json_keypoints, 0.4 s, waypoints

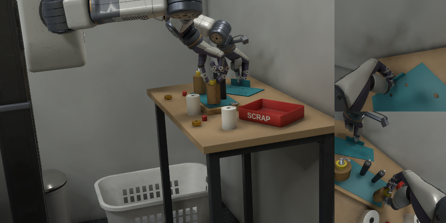R 547 -52 115, 0 -1 -100, 100 -1 0, 29, tips 15 25 125, 23 69 125, 6 69 125, -10 40 66, -21 39 59. L 743 209 27, -7 -7 -100, -85 -52 9, 0, tips 17 -39 124, 24 -51 125, 6 -51 125, -10 -43 56, -22 -42 51. Base. Camera -4 -1795 540, 21 94 -28, 97 -24 -8
{"right": {"points": [546.9, -51.3, 235.0, 522.5, -52.0, 115.0, 571.1, -52.5, 115.0], "thumb": [15.2, 25.2, 124.7], "index": [23.5, 68.5, 125.4], "middle": [6.0, 69.0, 124.9], "ring": [-9.7, 40.2, 65.9], "little": [-21.2, 39.2, 59.5]}, "left": {"points": [750.8, 217.2, 146.5, 734.4, 203.5, 28.0, 751.4, 213.9, 26.1], "thumb": [16.7, -39.2, 123.6], "index": [23.6, -51.4, 125.4], "middle": [6.3, -50.9, 124.6], "ring": [-10.0, -43.1, 55.9], "little": [-22.0, -41.9, 50.6]}, "base": [0.0, 0.0, 0.000]}

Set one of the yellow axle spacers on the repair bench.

{"right": {"points": [546.7, -51.4, 231.0, 522.4, -52.0, 111.0, 571.2, -52.5, 111.0], "thumb": [15.3, 25.1, 124.7], "index": [23.6, 68.7, 125.5], "middle": [6.0, 69.1, 124.9], "ring": [-9.8, 40.3, 65.6], "little": [-20.6, 39.3, 59.6]}, "left": {"points": [750.9, 217.5, 148.0, 734.0, 203.9, 29.5, 750.9, 214.6, 27.6], "thumb": [24.2, -92.2, 80.6], "index": [14.8, -20.8, 105.5], "middle": [3.2, -25.8, 107.4], "ring": [-10.2, -42.9, 55.9], "little": [-21.5, -41.5, 50.8]}, "base": [0.0, 0.1, 0.001]}
